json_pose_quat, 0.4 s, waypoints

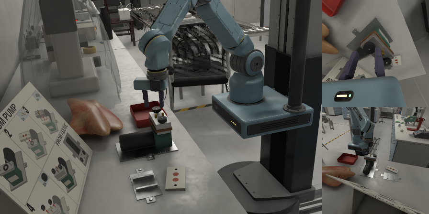R 524 285 136, 0 0 -100, -88 47 0, 40. Camera 754 1292 570, -21 -89 -40, -96 26 -8
{"arm": {"position": [0.524, 0.285, 0.136], "rotation": [0.002, 0.514, -0.858, 0.000], "gripper": 0.040}}

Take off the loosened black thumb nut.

{"arm": {"position": [0.533, 0.292, 0.137], "rotation": [0.002, 0.093, -0.996, -0.002]}}
